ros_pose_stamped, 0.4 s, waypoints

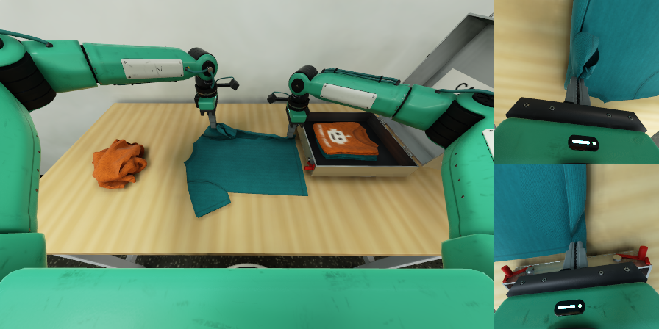R 655 -173 47, 0 -1 -100, 100 0 0, 2. L 660 130 91, 1 0 -100, -100 0 0, 3. Base. Head 0 50. Camera 133 0 480, 64 0 -77, 0 -100 0
right_pose: {position: {x: 0.6545, y: -0.1733, z: 0.0466}, orientation: {x: 0.707, y: 0.707, z: -0.002, w: 0.002}}
right_gripper: {position: 0.0020}
left_pose: {position: {x: 0.6603, y: 0.1299, z: 0.0907}, orientation: {x: -0.709, y: 0.705, z: -0.003, w: 0.000}}
left_gripper: {position: 0.0027}
base: {forward: 0.0000, left: 0.0000, turn_left: 0.000}
head: {pan: 0.002, tilt: 0.874}

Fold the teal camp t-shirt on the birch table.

right_pose: {position: {x: 0.6362, y: -0.1722, z: 0.0384}, orientation: {x: 0.707, y: 0.707, z: -0.003, w: 0.001}}
right_gripper: {position: 0.0000}
left_pose: {position: {x: 0.6089, y: 0.1323, z: 0.0626}, orientation: {x: -0.709, y: 0.705, z: -0.002, w: -0.002}}
left_gripper: {position: 0.0000}
